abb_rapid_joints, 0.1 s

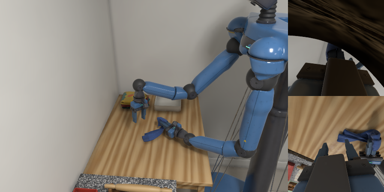R joints -17 40 72 2 -108 62, 636 -39 146, 5 5 -100, -70 -71 -7, 56. L joints -34 -6 83 149 -16 42, 495 -107 73, 74 -68 1, 66 72 -20, 7. Torso joints 658. Base. Camera 422 1095 937, 13 -87 -48, -99 -13 -5
T_ROB_R: MoveAbsJ [-16.9,39.8,71.8,1.9,-108.0,62.3], vmax, fine, tool0;
T_ROB_R: g_MoveTo 55.6;
T_ROB_L: MoveAbsJ [-34.5,-5.5,82.7,148.9,-15.6,41.7], vmax, fine, tool0;
T_ROB_L: g_MoveTo 6.7;
Set_torso [658.0];
Set_base [0.0,0.0,0.0];

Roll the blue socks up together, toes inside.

T_ROB_R: MoveAbsJ [-16.9,40.0,71.1,2.0,-108.3,53.6], vmax, fine, tool0;
T_ROB_R: g_MoveTo 52.6;
T_ROB_L: MoveAbsJ [-34.5,-5.6,82.7,148.8,-15.7,41.7], vmax, fine, tool0;
T_ROB_L: g_MoveTo 5.7;
Set_base [0.0,0.2,0.0];
